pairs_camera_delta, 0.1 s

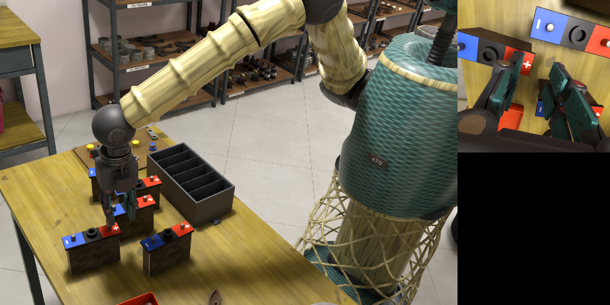R -254 134 981, -11 81 58, 87 -21 45, 35. Base. Camera 835, 11 -81 -57

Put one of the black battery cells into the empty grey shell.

position x=-26 y=+7 z=-13 | base forward=+0 left=+0 turn_left=+0.0
